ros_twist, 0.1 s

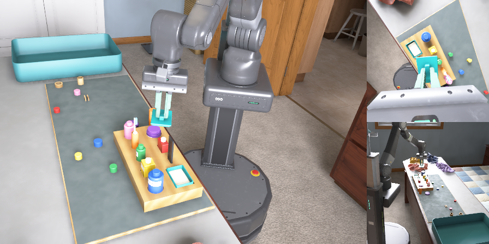R 513 -243 940, 5 -3 -100, 8 -100 4, 11. Base. Camera 1246 -162 1400, -83 -3 -55, -8 99 8

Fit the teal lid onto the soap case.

twist: {linear: {x: 0.098, y: 0.166, z: -0.073}, angular: {x: -0.04, y: -0.01, z: 0.62}}
gripper: {position: 0.000}
cmd_vel: {linear: {x: 0.000, y: 0.000}, angular: {z: 0.00}}
